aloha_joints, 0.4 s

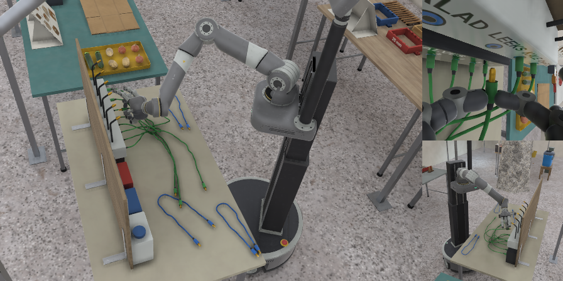R joints 20 72 49 101 70 -85 -7, 772 49 1011, 73 -40 -56, 32 -53 79, 6, tips 0 -18 157, 30 93 177, 0 12 161, -30 93 177. Torso joints 943. Base. Camera 231 1498 2454, 5 -68 -73, -98 -17 9
[0.351, 1.258, 0.848, 1.755, 1.213, -1.492, -0.130, 0.04, 0.000, -0.018, 0.157, 0.030, 0.093, 0.177, 0.000, 0.012, 0.161, -0.030, 0.093, 0.177, 0.943, 0.000, 0.000, 0.000]

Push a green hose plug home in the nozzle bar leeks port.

[0.291, 1.276, 0.849, 1.641, 1.338, -1.512, -0.215, 0.00, 0.000, -0.008, 0.151, 0.030, 0.093, 0.177, 0.000, -0.003, 0.152, -0.030, 0.093, 0.177, 0.943, 0.000, 0.000, 0.000]
